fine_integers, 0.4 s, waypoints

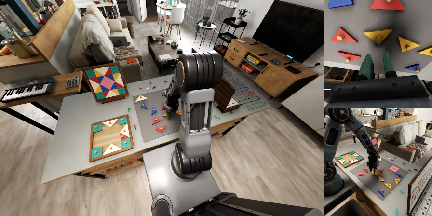R 395 -62 91, 0 1 -100, 37 -93 -1, 26. Base. Camera 9 142 736, 55 -20 -81, -34 -94 0
39518,-6194,9080,-30747,-5964,-56,2554,0,0,0

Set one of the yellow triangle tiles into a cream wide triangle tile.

41107,-21425,7580,-31272,-3363,-28,2554,-3,0,0
